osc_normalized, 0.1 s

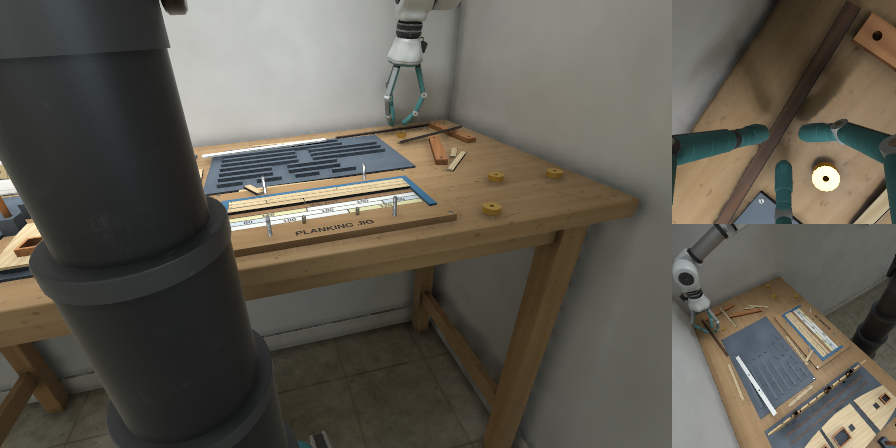R 613 -524 853, 17 3 -98, -98 -3 -17, 29, tips 0 -21 199, 18 11 199, -18 10 199. Base. Camera -240 -78 1070, 84 -25 -49, -32 -95 -6

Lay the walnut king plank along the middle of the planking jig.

[0.005, 0.001, -0.025, 0.000, 0.000, 0.000, 0.67, 0.000, 0.000, 0.000, 0.000, 0.000, 0.000, 0.000, 0.000, 0.000, 0.000, 0.000, 0.000]
